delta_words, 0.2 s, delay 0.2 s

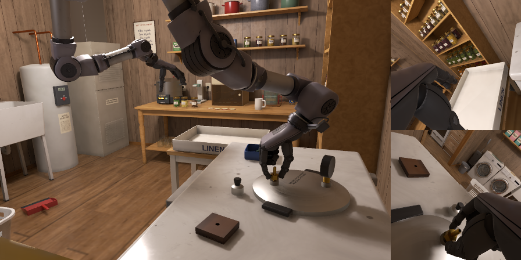R 205 300 696, 1 100 2, -99 0 12, 9, tips 15 30 125, 22 63 126, 5 43 74, -11 40 66, -27 37 59. L -110 105 1294, 17 98 14, -90 21 -39, 96, tips 15 12 123, 26 -105 124, 5 -106 125, -16 -106 122, -40 -102 103. Base. Camera 1210, -1 24 97, 100 3 0

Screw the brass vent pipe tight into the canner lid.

R left 1 up 1 away 1 tipnear 1 ccw 17 close 9t501512497i499487496m500500497r500500497l500500498 L right 0 tipaway 0 B500500500
